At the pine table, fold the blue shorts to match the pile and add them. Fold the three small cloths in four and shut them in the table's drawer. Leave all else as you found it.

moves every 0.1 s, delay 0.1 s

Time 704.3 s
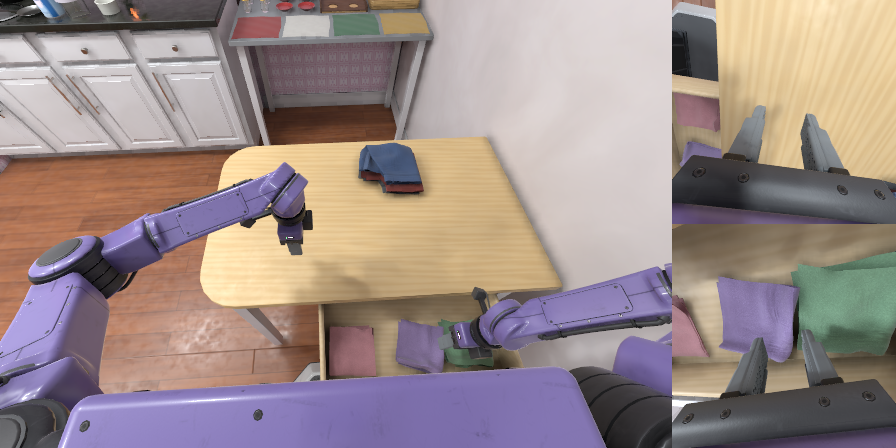C558 R574694280481598500598519506041e626567277 L477657331499600500494500600043e404603290 E497558

hold
hold
hold
R492504500500501498500
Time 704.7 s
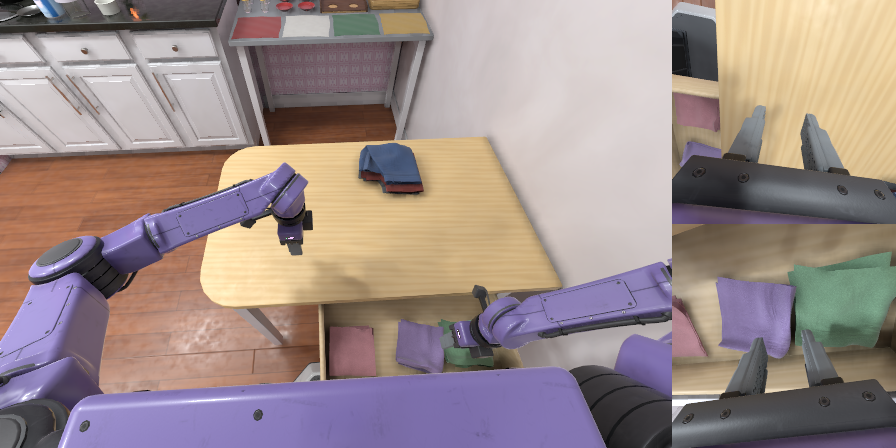C558 R575691280484599499599516506041e626565277 L477657331499600500494500600043e404603290 E497558

R485508499500503496500
R475515499500506492500
R469519499500509489500
R466523499500510489500
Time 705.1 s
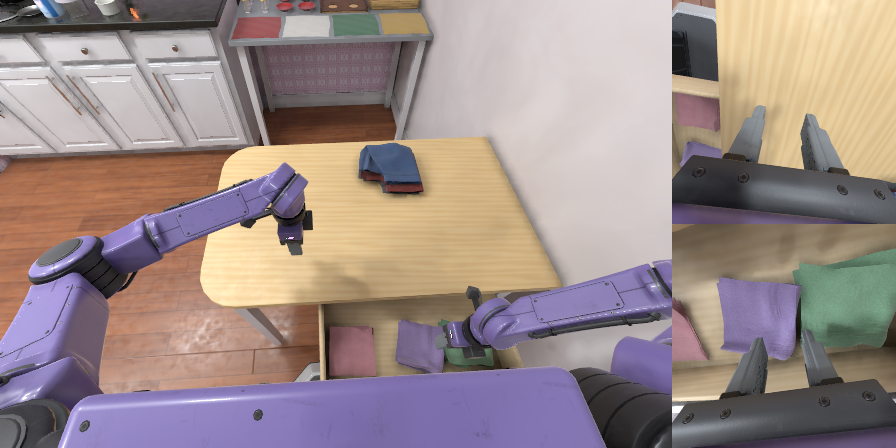C558 R571693280488599499599512504041e626570278 L477657331499600501494499600043e404603290 E497558

R466525498501510491500
R467527497501509494500
R471528497501508497500
R476525496500507499500
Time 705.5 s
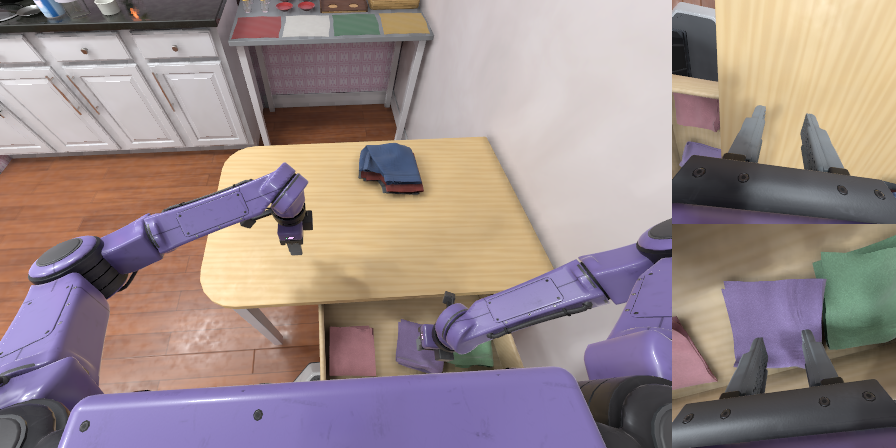C558 R561701279499600500600501493041e616584290 L477657331499600500494499600043e404603290 E497558

R482521496499506501500
R487515492498504501500
R491510488497502501500
R493506484495501501500
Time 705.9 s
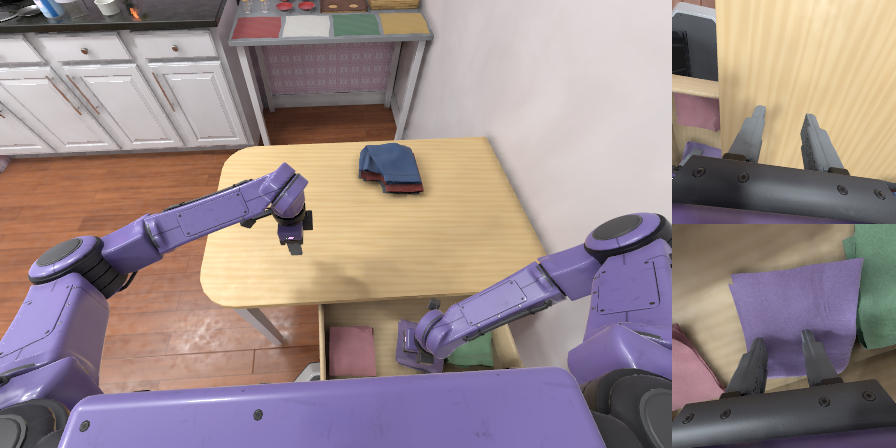C558 R554709277500600499599500486041e609592295 L477657331499600501494499600043e404603290 E497558

R494503483494500501500
R494501483493500501500
R495501485494500501500
R495501488495500501500
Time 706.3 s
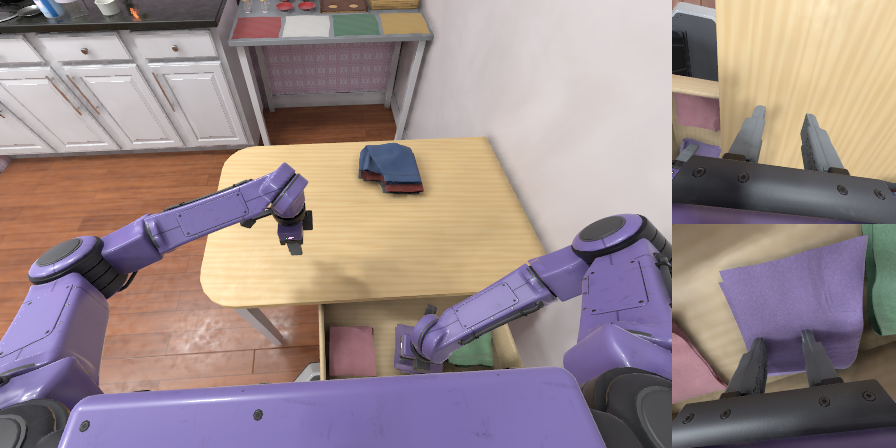C558 R552710273499600494599500485041e607594296 L477657331499600501494499600043e404603290 E497558

R497502491496500501500e499504499
R498503494
hold
hold
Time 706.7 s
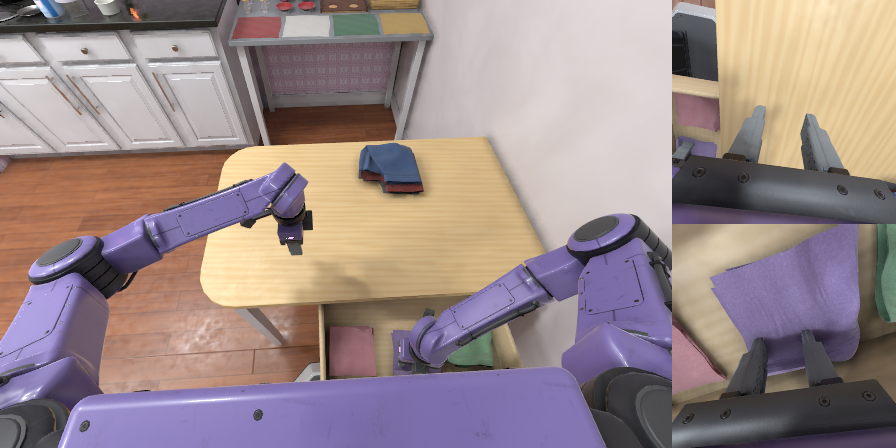C558 R551711269498599489599500485041e606595296 L477657331499600500494499600043e404603290 E497558

R500502499
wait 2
R500502502502500499500
R499502505504500499500
R499502508507500498500
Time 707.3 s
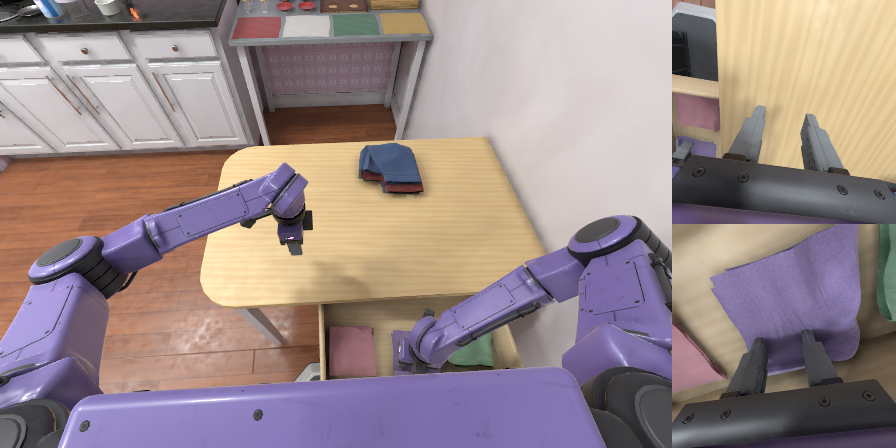C558 R550711269498599489599501485041e606596296 L477657331499600500494499600043e404603290 E497558

R499501510509500498500
R500496509508500498500
R501490507506502499500
R503481506504504501500
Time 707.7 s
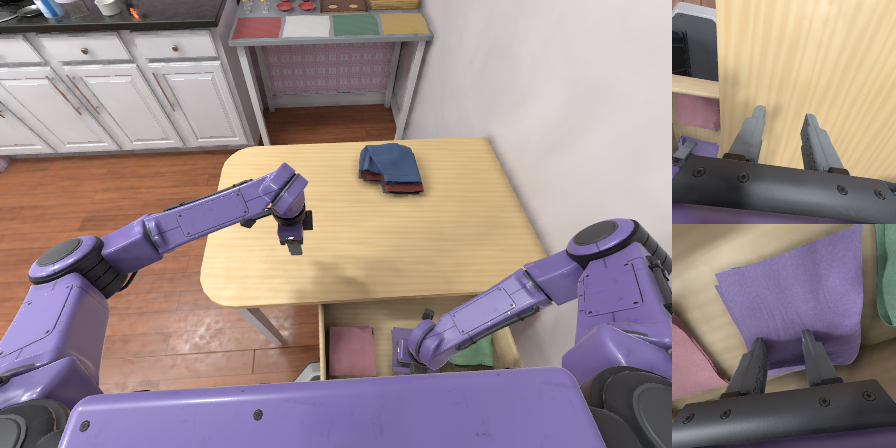C558 R550711271499600497599500485041e606597295 L477657331499600500494499600043e404603290 E497558

R506472506502507503497
R512463511500510506500e536467475
R517458516499512508500e544458464
R519457520499514509500e547457453
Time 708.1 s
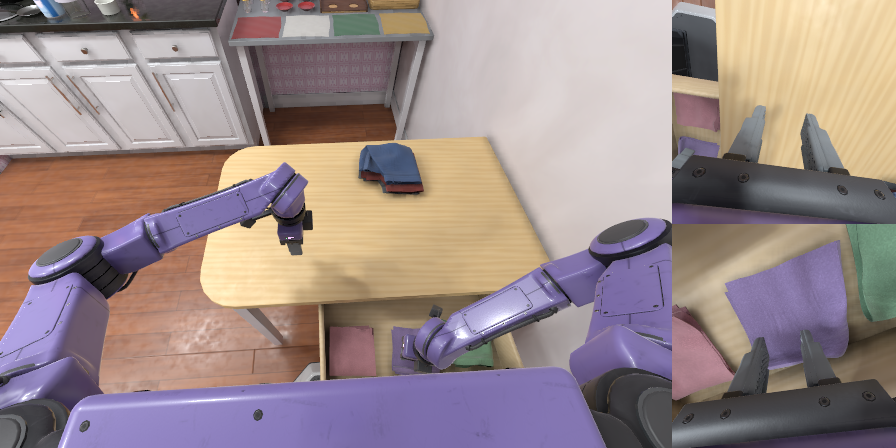C558 R552703273497600500598503479038e613591292 L477657331499600500494500600043e404603290 E497558

R519459522500515509497e544462445
R517462523500517509500e539472438
R516465524500518509500e535483430
R514468526500519509500e529498423
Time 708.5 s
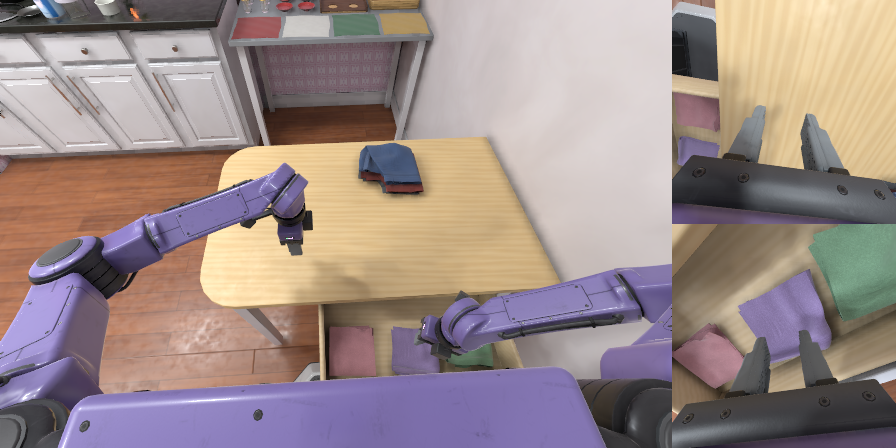C558 R558690280488599501592512464035e627579276 L477657331499600500494500600043e404603290 E497558

R512472526500519509497
R510477523500516508500
R508483518500513507500
R505490512
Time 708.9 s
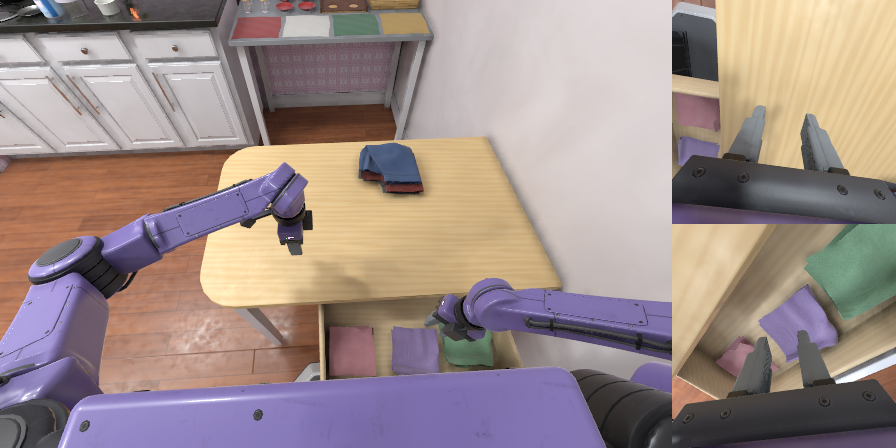C558 R563680289479598504582520446032e635579252 L477657331499600500494500600043e404603290 E497558

hold
hold
hold
hold
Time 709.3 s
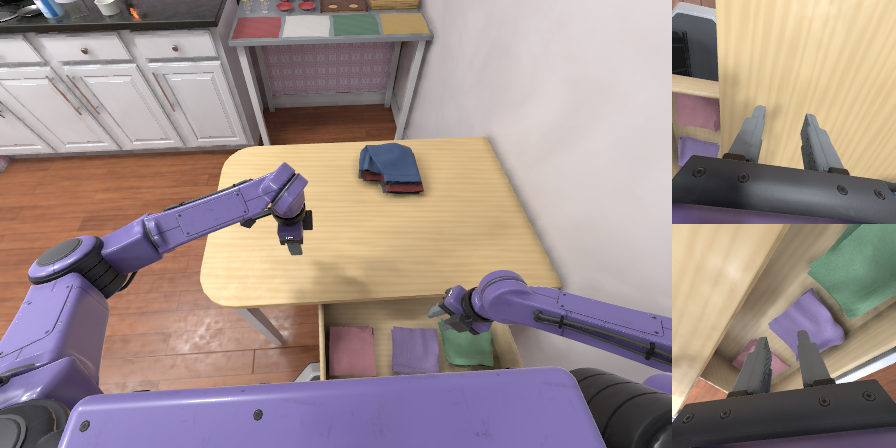C558 R564678292476597505577523441032e635582245 L477657331499600500494500600043e404603290 E497558

hold
B497500500
B489500500
B477500500
B464500500
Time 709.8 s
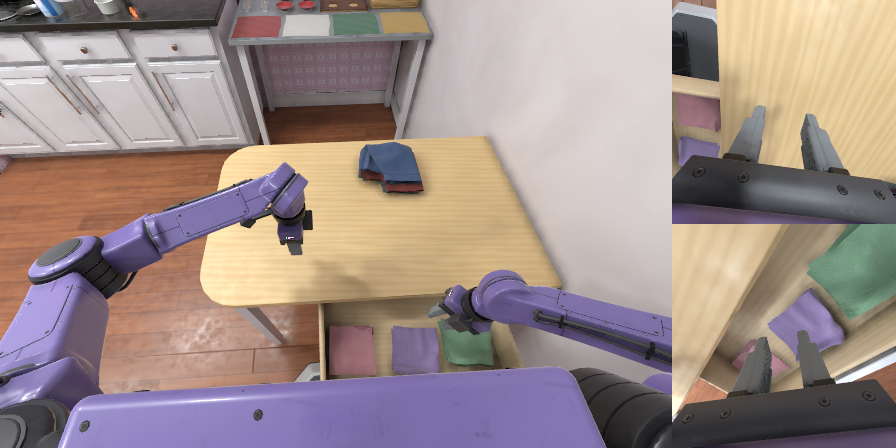C558 R564678291476597505577523441032e635582244 L477657331499600500494500600043e404603289 E497558

B453500500
B444500500
B437500500
B433500500
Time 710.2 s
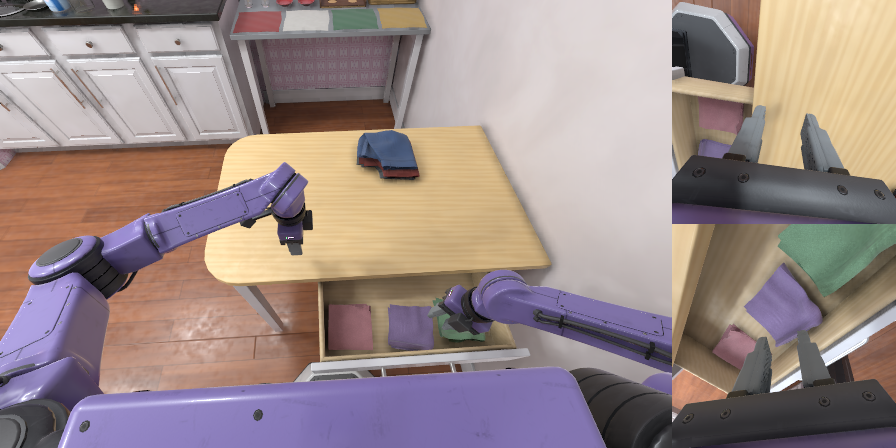C558 R564678291476597505577523441032e635582245 L477657331499600500494500600043e404603290 E497558

B430500500
B430500500
B432500500
B438500500
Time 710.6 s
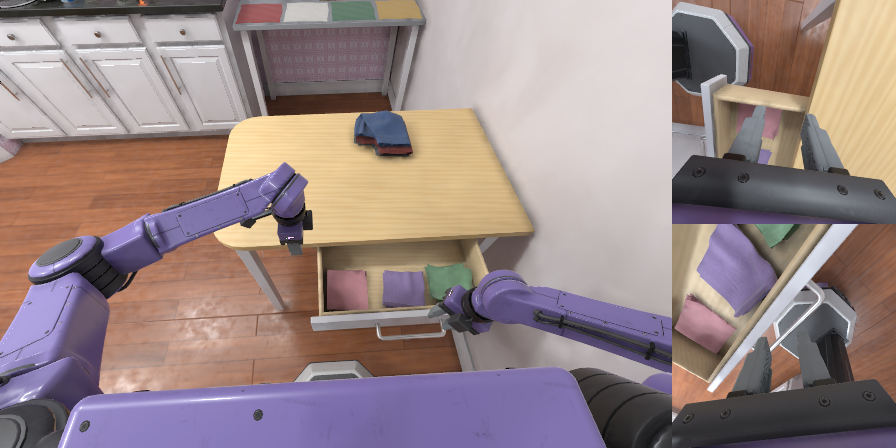C558 R564678292476597505577523441032e635582245 L477657331499600500494500600043e404603290 E497558

B445500500
B454500500
B464500500
B477500500
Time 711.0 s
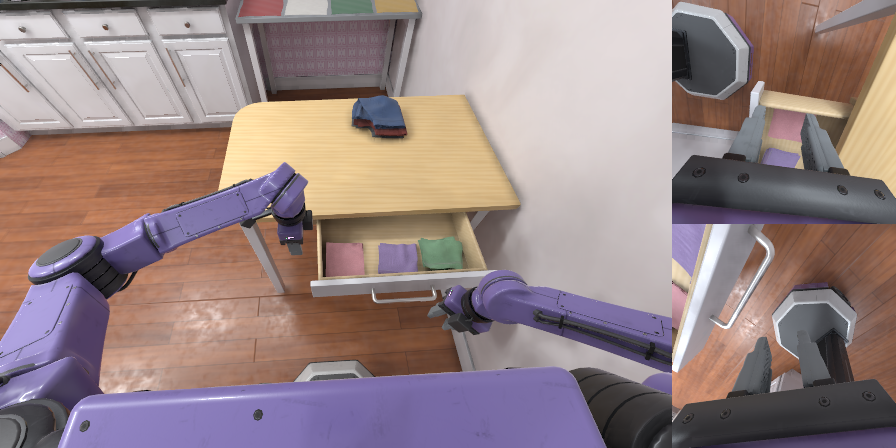C558 R564678292476597506577523441032e635582246 L477656332499600501494499600043e404603291 E497558

B489500500
hold
hold
hold
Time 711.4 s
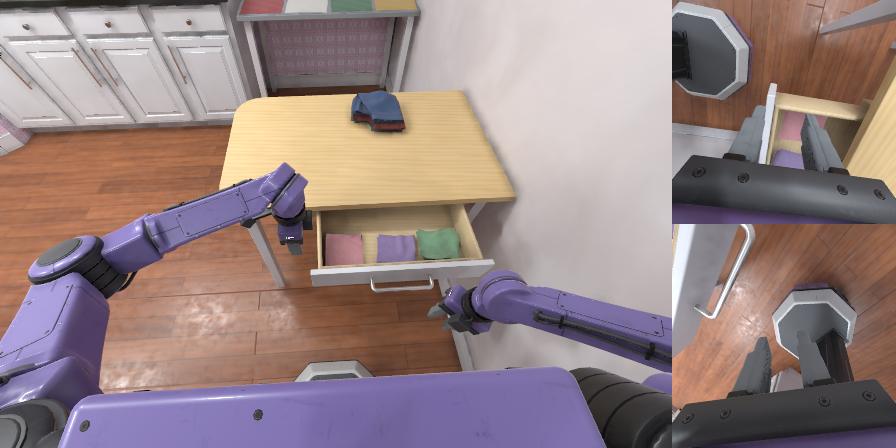C558 R564678292476597506577523441032e635582245 L477656332499600501494499600043e404603291 E497558

hold
hold
R498503502501503499500
R496508506503507497500
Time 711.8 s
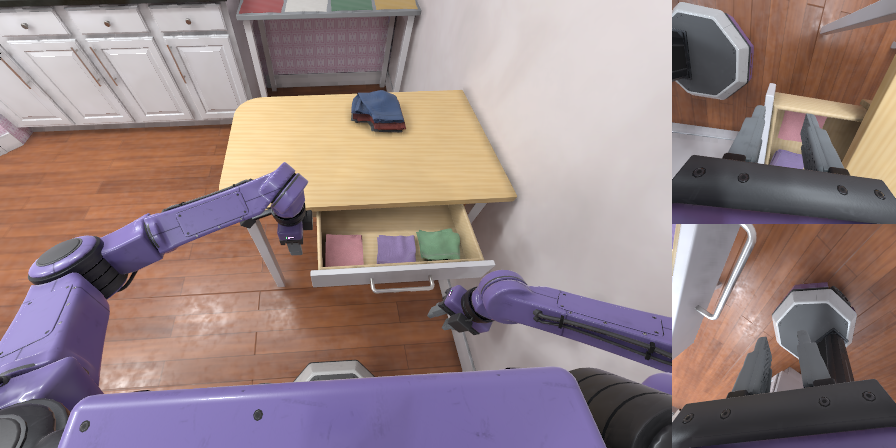C558 R564678292476597506577523441032e635582245 L477657332499600501494499600043e404603290 E497558

R494514510505512495500
R491517512507516494500
R489519513508518494500
R487519513509519494500
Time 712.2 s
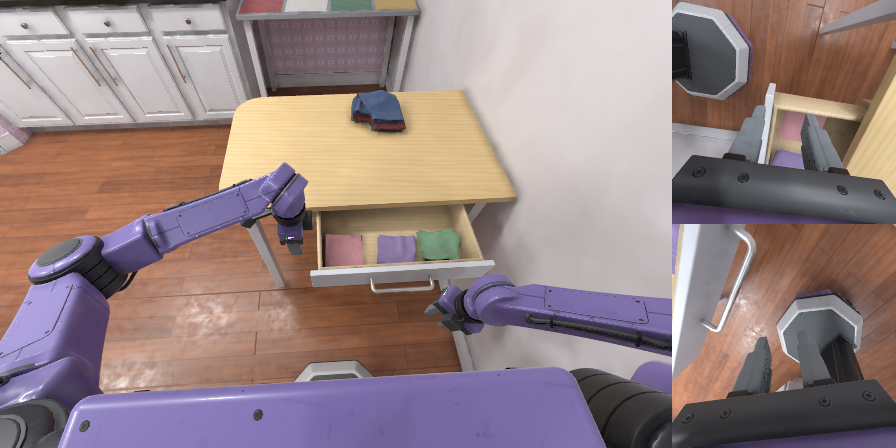C558 R563681294481597512572522434032e634577258 L477657331499600500494499600043e404603290 E497558

R487519512509520495500
R487517512510521495500
R488515511511520496500
R489513511512519497500
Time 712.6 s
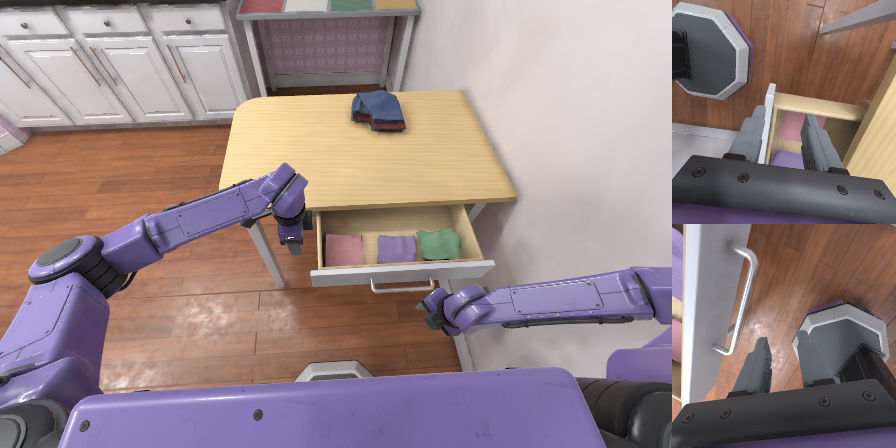C558 R559687298491597524558525422032e627579276 L477657331499600501494499600043e404603290 E497558

R490511511514517499500
R490510511516516501500
R490510510518514502500
R491509510519514503500
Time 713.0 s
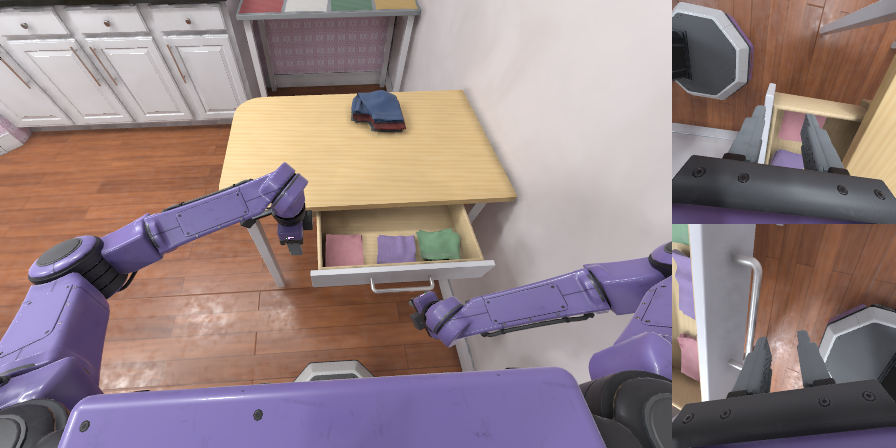C558 R555691301499592538543535417032e621587284 L477657331499600500494499600043e404603290 E497558

R491508509519513503500
R492507509519513503500
R492507509519513503500
R493506508519513503500
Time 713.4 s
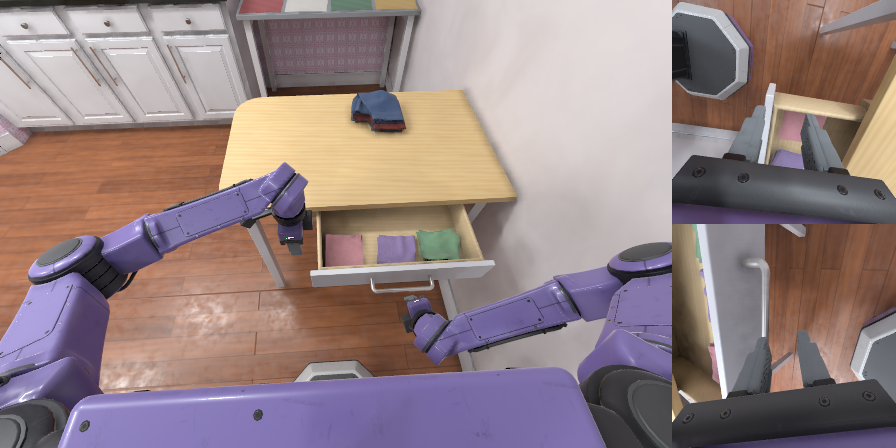C558 R552694304503583556529553420032e616597286 L477657331499600500494499600043e404603290 E497558

R493505507519513503500
R494504506519513503500e480532499
R494503506519513503500e477530500
R495502506518512502500e476528501
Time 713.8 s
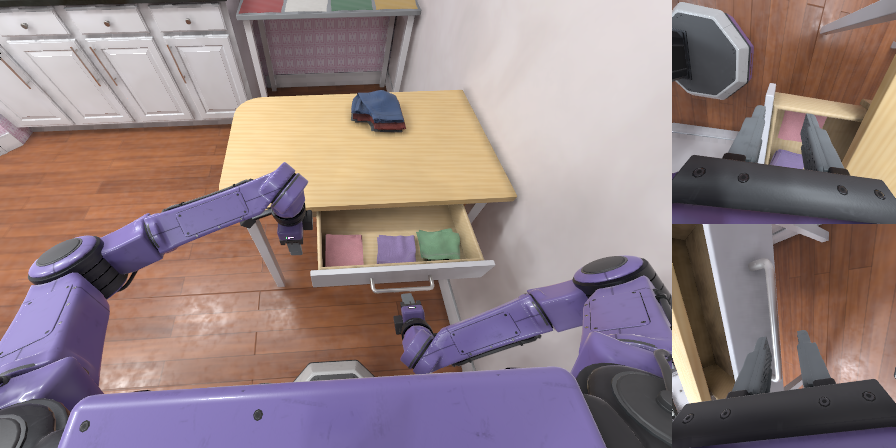C558 R550696307510570571516569429032e610608285 L477657331499600500494499600043e404603290 E497558

R496501504515511502500e479523499
R497500503512508502500e484518498
R498499501508505501500
hold
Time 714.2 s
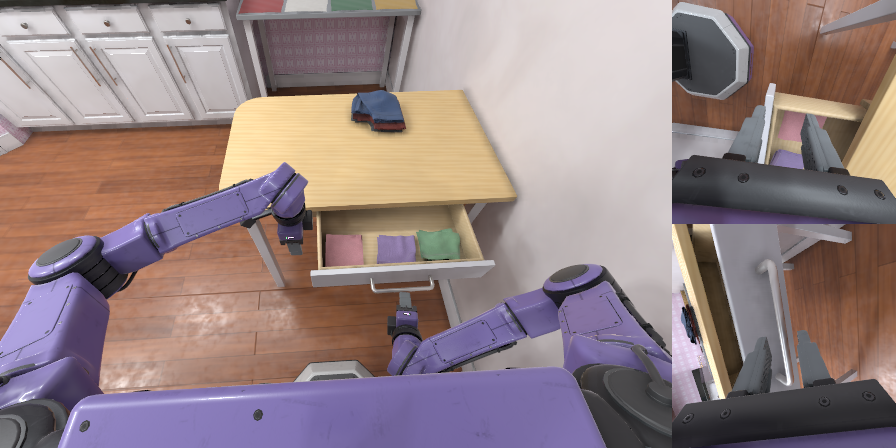C558 R549697308518557580505581441032e604616285 L477657331499600500494499600043e404603290 E497558

hold
hold
hold
R501502504
R502505508e494496509
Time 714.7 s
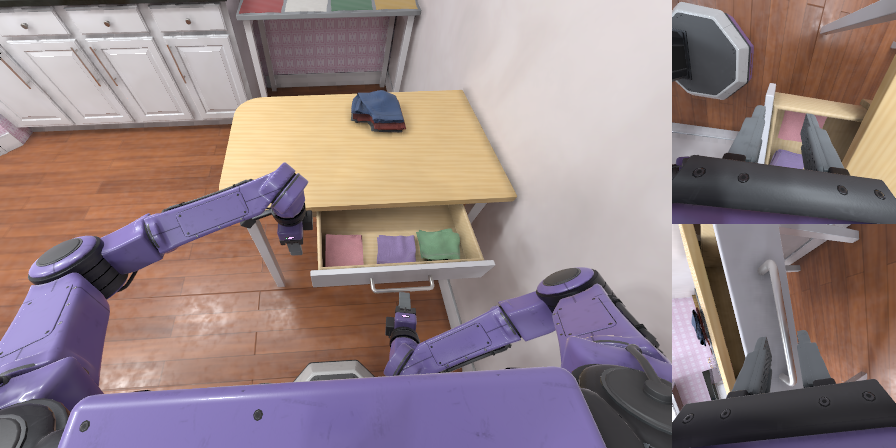C558 R548697308519554582504583444032e603617285 L477657331499600500494499600043e404603290 E497558

R504509515e489493516
R505512519e485491521
R506514523e482489523
R505514524e481489522
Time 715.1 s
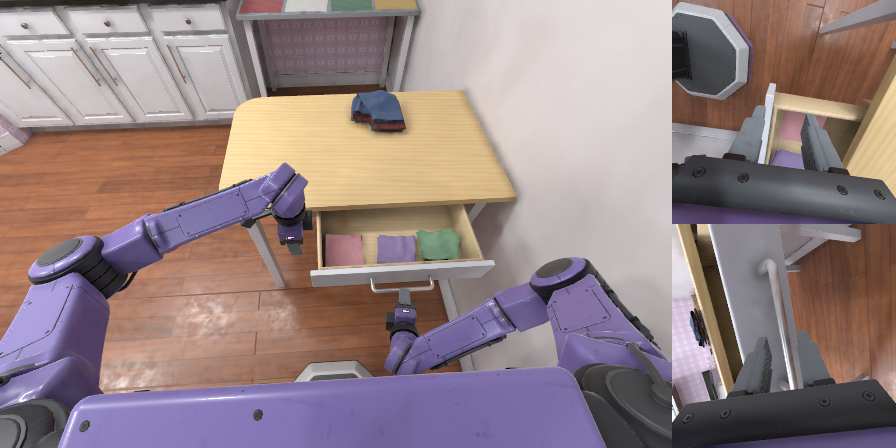C558 R550699313519554582504583444032e600615289 L477657331499600501494499600043e404603290 E497558

R505513521e482490519
R504510517500501500500e486493514
R503506510e491495509
hold
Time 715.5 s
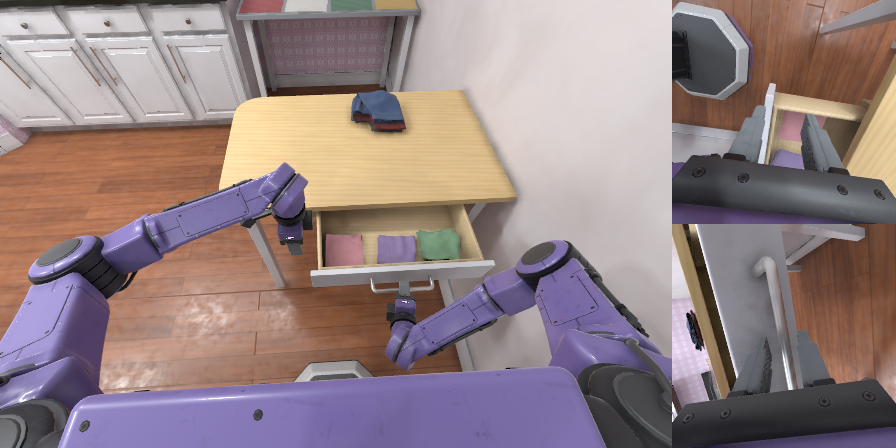C558 R551704319519554582504583444032e594613295 L477657331499600501494499600043e404603290 E497558

hold
R500500500500500500468
hold
hold
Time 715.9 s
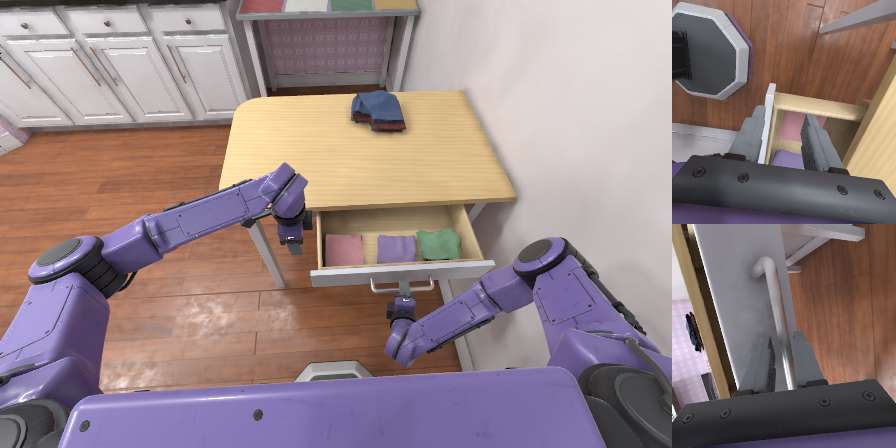C558 R551704320520554582503583444012e593612296 L477657331499600500494499600043e404603290 E497558

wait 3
R500499504
R499499507e495495506
R499499512e491492510
R499499519e488489513
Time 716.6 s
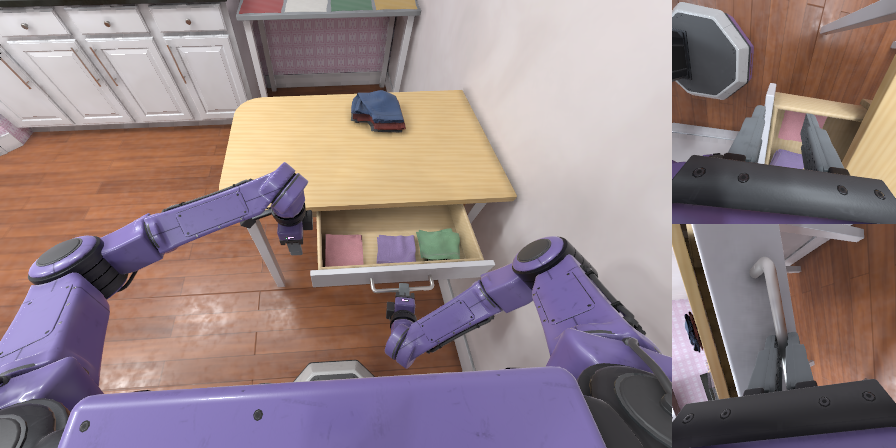C558 R551704320520555582504583444012e593612296 L477657332499600501494499600043e404603290 E497558

R498499527e484486516
R498499533e482484518
R498499537e483483517
R498499540
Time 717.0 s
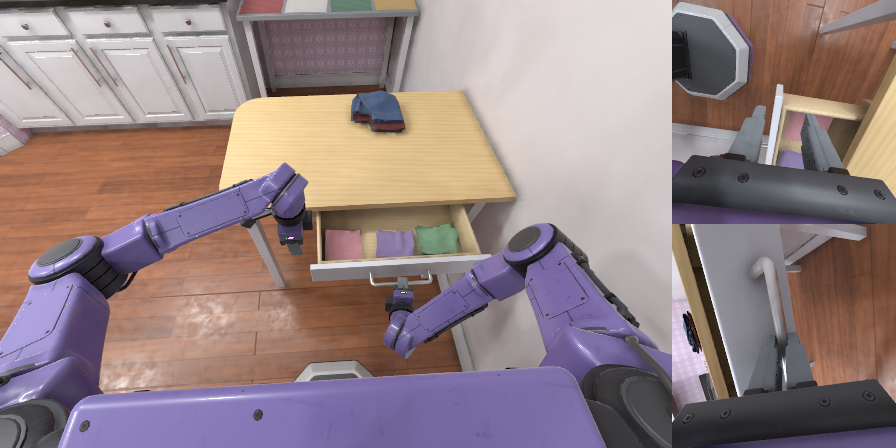C558 R551704326519555581504582443012e588608301 L477657332499600501494499600043e404603291 E497558

R498499542
R498498544
R498498545
R498498545
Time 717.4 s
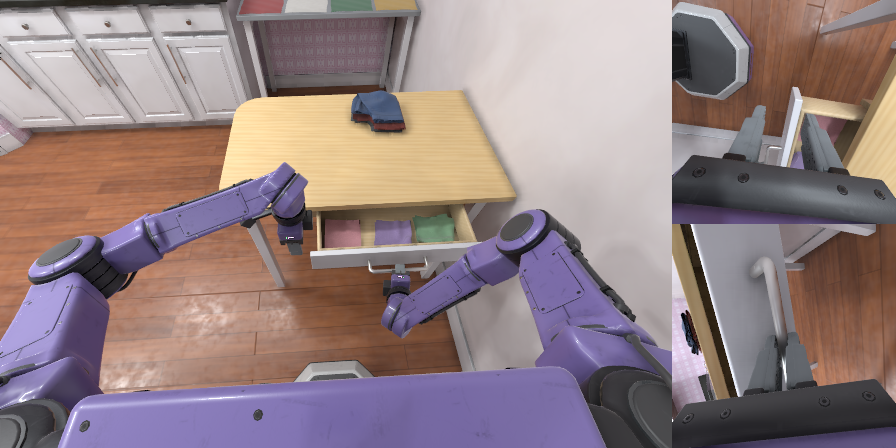C558 R550704337519555581504582443012e584604305 L477656332499600501494499600043e404603291 E497558

R498498545
R498498545
R498498545502501501500
R499498545e492497503
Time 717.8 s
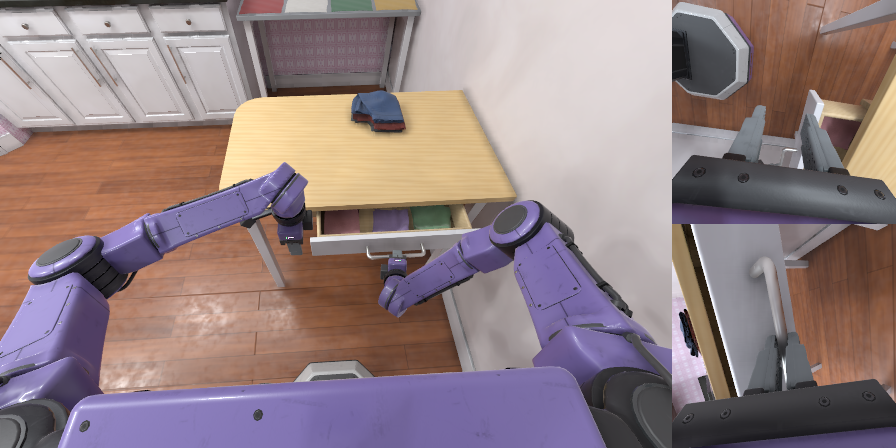C558 R549704349519555581504582443012e581601307 L477656332499600501494499600043e404603291 E497558

R499498545
R499498545
R499498544
R499498542
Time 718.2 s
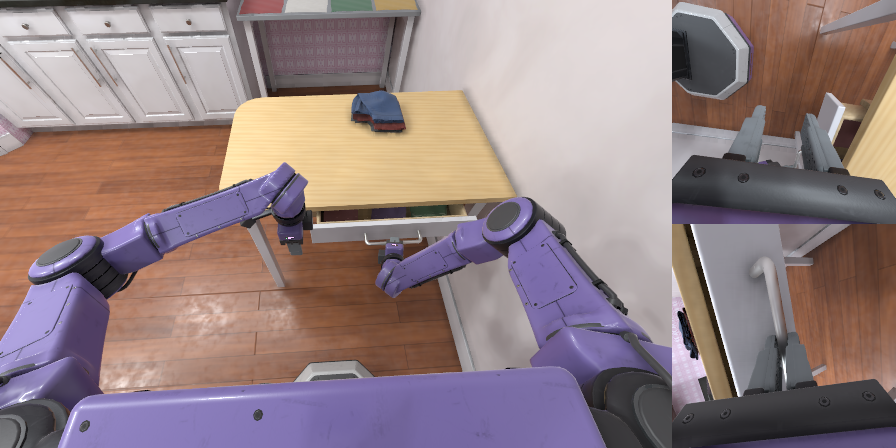C558 R548705361519555581504582443012e578600308 L477656332499600501494499600043e404603291 E497558

R500498540
R500498537
R500498534
R500498531
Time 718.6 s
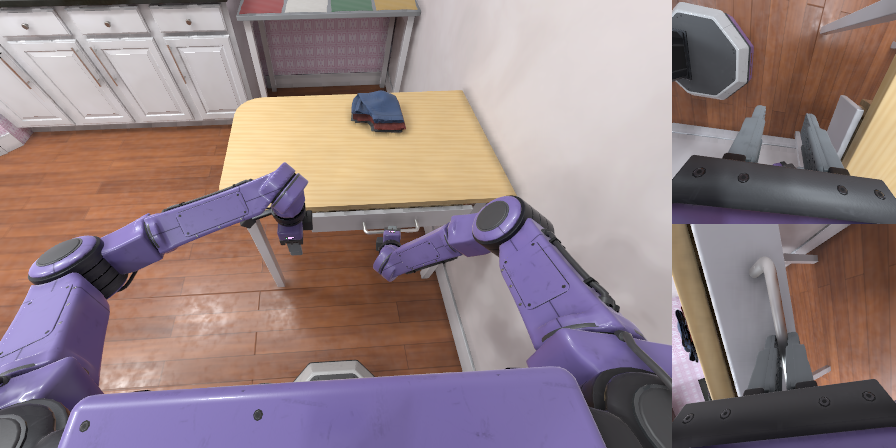C558 R548705372519555581504582443012e573600309 L477657332499600501494499600043e404603291 E497558

R501498528
R501498525
R501498522
R501498520
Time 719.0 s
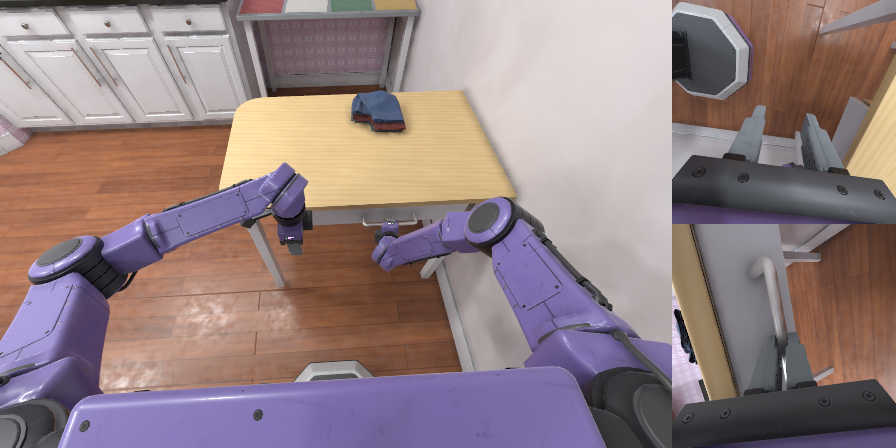C558 R547705378519555581504582443012e570601309 L477657332499600501494499600043e404603291 E497558

R502498517
R502498515
hold
hold
